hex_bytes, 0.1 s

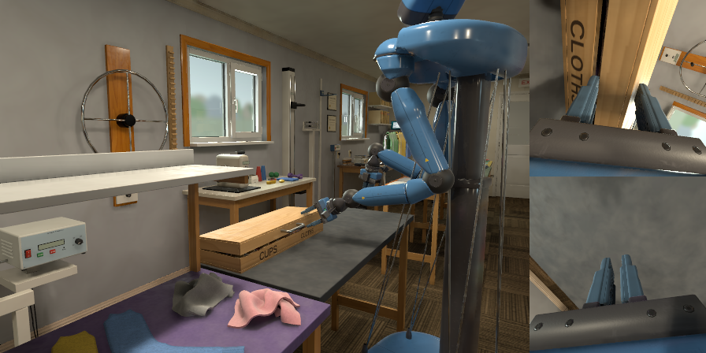R 501 293 1719, -13 98 16, 60 21 -77, 13. L 181 355 1480, -73 47 49, -39 -88 27, 50. Base. Camera 441, 0 12 99, 100 1 0

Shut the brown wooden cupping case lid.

800800800800800800DB57FB8177F68008008008C6800800800
